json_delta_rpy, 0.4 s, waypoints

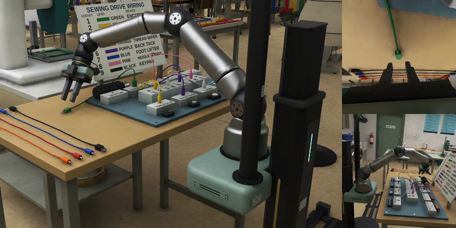R 628 275 53, -13 57 -81, -98 -22 0, 31. Base. Camera -645 1133 539, 63 -70 -34, -74 -67 1

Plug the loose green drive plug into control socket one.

{"arm": {"position": {"x": -1.2, "y": 4.8, "z": -33.1}, "rotation": {"roll": 0.5, "pitch": -0.1, "yaw": 0.5}}, "base": {"forward": 0.0, "left": 0.2, "turn_left": 0.0}}
